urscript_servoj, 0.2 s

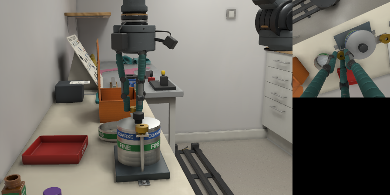R joints 38 -49 40 86 -16 63 -27, 598 -12 123, 1 1 -100, -35 94 1, 26. Torso joints 750. Camera 663 745 325, -12 -97 -23, -99 12 -1
servoj([0.6637, -0.8603, 0.6931, 1.4991, -0.2879, 1.1009, -0.4650])
rq_move(203)
set_torso([0.750])

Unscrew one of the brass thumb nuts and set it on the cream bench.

servoj([0.7107, -0.9210, 0.7157, 1.4542, -0.3046, 1.1338, -0.9641])
rq_move(211)
set_torso([0.751])
